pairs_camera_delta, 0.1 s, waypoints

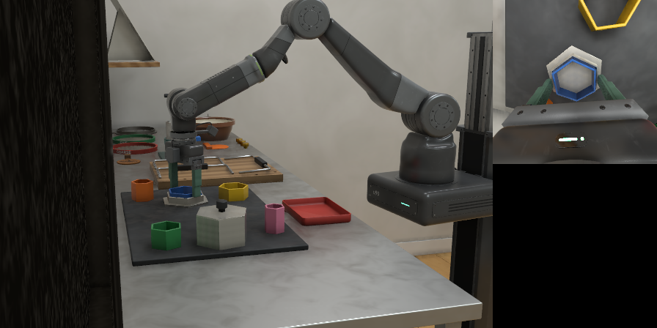R -160 65 1532, 1 98 21, 66 15 -74, 88. Camera 429, 0 -98 -21

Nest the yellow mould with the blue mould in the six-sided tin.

position x=-1 y=-1 z=+0 rotation rx=-0.1 ry=-0.1 rz=+0.1
